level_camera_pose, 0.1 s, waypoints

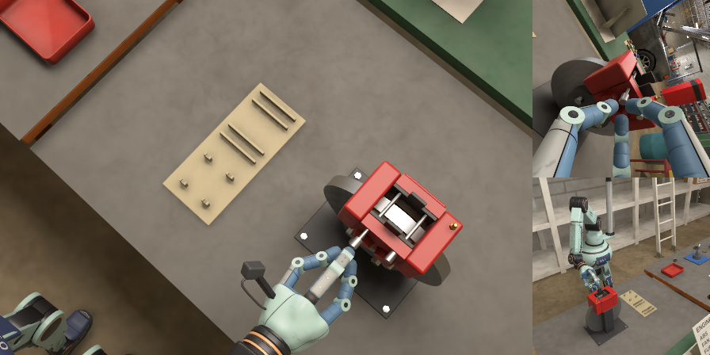R 105 816 82, 64 31 71, 75 -48 -46, 12, tips 0 -13 147, 13 7 147, -12 7 147. Base. Camera 1837, 0 97 24, 100 0 0
R526704271564531571575452454012t500500500i500500500m500500500 B500500500

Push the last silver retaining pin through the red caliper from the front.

R526704271564529571574452453000t500507500i495496500m506496500 B501500500
